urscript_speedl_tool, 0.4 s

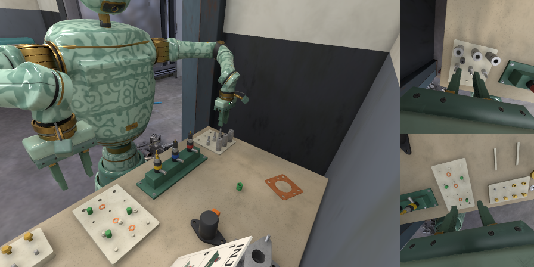R -267 336 329, 0 100 0, -63 0 -78, 45. L 132 430 810, 0 100 0, -63 -1 -78, 27. Base. Camera 543, 3 52 85, 100 -6 0

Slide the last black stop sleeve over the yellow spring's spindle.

speedl(in_tool([0.000, 0.000, 0.000, 0.00, 0.00, 0.00]), a=5) # right
rq_move(151) # right
speedl(in_tool([0.001, -0.028, 0.111, 0.00, 0.00, 0.00]), a=5) # left
rq_move(192) # left
set_base([0.000, 0.000, 0.000])
